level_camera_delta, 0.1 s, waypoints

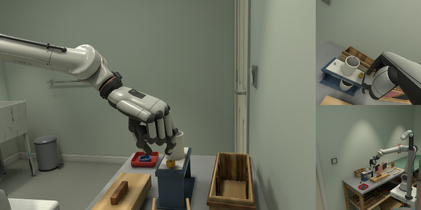R -17 249 636, 13 99 6, 94 -11 -32, 19, tips 22 39 175, 23 97 177, 9 62 104, -14 57 93, -30 56 84. Camera 1245, -1 19 98, 100 6 0

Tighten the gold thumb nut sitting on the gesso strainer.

R505500502498490502499t500502499i500495500m500500500r499500500l501500499
